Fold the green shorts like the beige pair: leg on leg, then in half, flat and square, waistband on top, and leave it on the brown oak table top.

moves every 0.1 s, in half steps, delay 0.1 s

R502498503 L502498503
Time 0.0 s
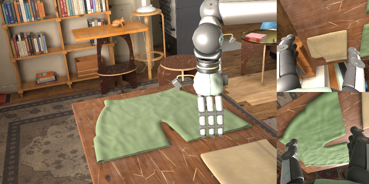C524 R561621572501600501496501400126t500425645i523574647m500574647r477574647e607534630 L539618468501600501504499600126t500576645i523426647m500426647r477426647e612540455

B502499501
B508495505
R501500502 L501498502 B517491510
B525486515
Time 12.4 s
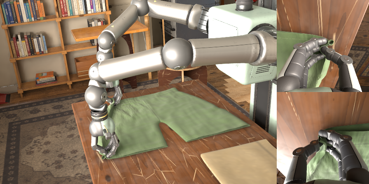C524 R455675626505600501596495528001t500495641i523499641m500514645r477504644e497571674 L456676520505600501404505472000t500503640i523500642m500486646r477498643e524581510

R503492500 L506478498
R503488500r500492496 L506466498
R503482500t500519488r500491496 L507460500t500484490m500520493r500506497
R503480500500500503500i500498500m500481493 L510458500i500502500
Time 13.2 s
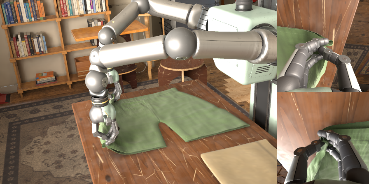C524 R455669627504600501596496528000t500498640i523497641m500515647r477504644e499568676 L458661520504600501404504473000t500497638i523504640m500485648r477499643e526572506

R506476501500500503500i500499499m500480492 L521446502i500501500r500507497
R507474503t500518488m500479492r500490495 L522446504i500501500e515458494
R508474501 L525446504t500488492m500523490r500507497e518454494
R510474500i500499500r500490496 L529446506i500502500m500524490e523456491
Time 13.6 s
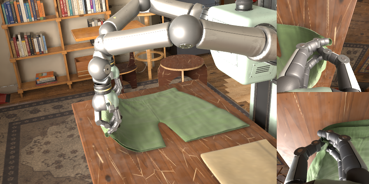C524 R456664627503600501596497528000t500498641i523497640m500515647r477504644e500566678 L461650521503600501404503473000t500494637i523505640m500484649r477503642e530562503

R508474501 L530448508501500502500e523456491
R508472501498500501500 L532448507t500489493i500502499e525456490
R511474502r500490495 L535448507498498501500m500525490r500504498
R511474502t500518488 L539450509t500489493e525460494
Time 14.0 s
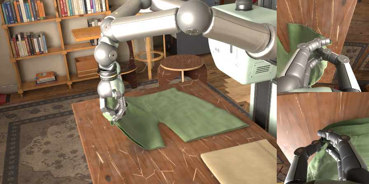C524 R457659627503600500596497528000t500498641i523496641m500515647r477503644e502564680 L467638523502600501404502473000t500494637i523507640m500484649r477507640e536551500

R513474501501500502500 L539454509500500500500e528460495
R513476501 L539458509t500488492i500501500m500526489r500501500e529466492
R513476501i500499499 L540460508500500500500
R514478502498500501500 L541462510i500501500r500501500e527470490
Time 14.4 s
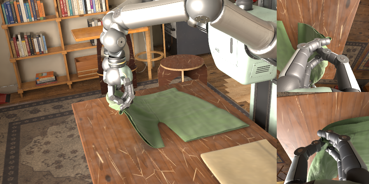C524 R459654628502600501596498528000t500498640i523496641m500515648r477503644e504561682 L475629525501600500404501472000t500492637i523508640m500485649r477508639e542542497

R514480502 L540466511501500502500t500489493i500502500m500526489r500502500e529466496
R512480503i500499500 L539470509
R514480502501500502500 L539472509t500486492i500503500m500529488r500503500
R511482502e507486503 L536474509500500500500
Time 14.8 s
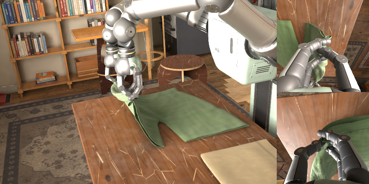C524 R462650629501600500596499528000t500498640i523496640m500515648r477503644e506560684 L483622528500600500404500472000t500494638i523509640m500484650r477510640e549535494

R511484502e507482500 L533478508t500484490i500503499m500531487r500503499
R511486502e507484500 L530482508
R511488502e507486500 L528486505t500484489
Re502490496 L517490503i500501500r500501500
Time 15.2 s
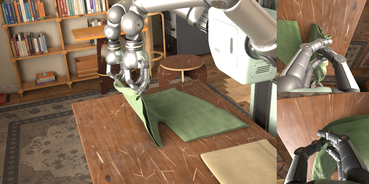C524 R464647629501600500596499528000t500498640i523496641m500515648r477503644e508557685 L490618530500600500404500472000t500492640i523512639m500483651r477513639e554532492

Lm500533486
Lt500485488i500501500
hold
Lt500485488r500501500
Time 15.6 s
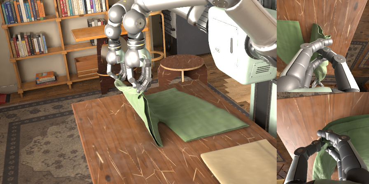C524 R464647629501600500596499528000t500498640i523496641m500515648r477503644e508555685 L491617530501600500404501472000t500491640i523513639m500482652r477513639e555532491

hold
R504496499 L503498498
hold
L500498497
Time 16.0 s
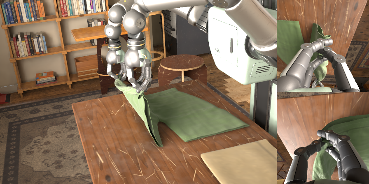C524 R464647629501600500596499528000t500498640i523496641m500515648r477503644e508555685 L491617530501600500404501472000t500492640i523513639m500482652r477514639e555532491

hold
hold
hold
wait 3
Re498496497 Le496496501
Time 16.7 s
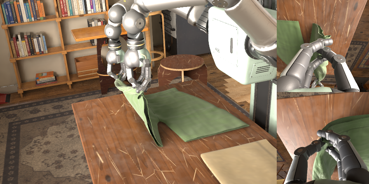C524 R464647629501600500596499528000t500498640i523496641m500515648r477503644e508555685 L491617530501600500404501472000t500491640i523513639m500482652r477514639e555532491

Re496494498 Le494494499
Re494494499 Le492492496
R503500500e494492499 Le489492495
R502500499e493486497 Le489488495
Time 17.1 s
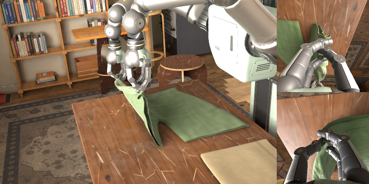C524 R464647629501600500596499528000t500498640i523496641m500515648r477503644e508554685 L491617530501600500404501472000t500492640i523513639m500482652r477514639e554530491

Re492484496 Le489486495
Re492484496 L503500498e489484495
Re490482497 Le486484495
Re489480495 Le485484493
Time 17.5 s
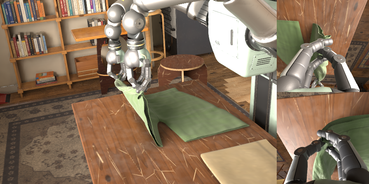C524 R464647629501600500596499528000t500498640i523496641m500515648r477503644e507551685 L491617530501600500404501472000t500492640i523513639m500482652r477514639e553527490

Re489480495 Le484482494
Re489480495 Le484482494
Re489478495 L503500500e483482497
Re490478493 Le485482496
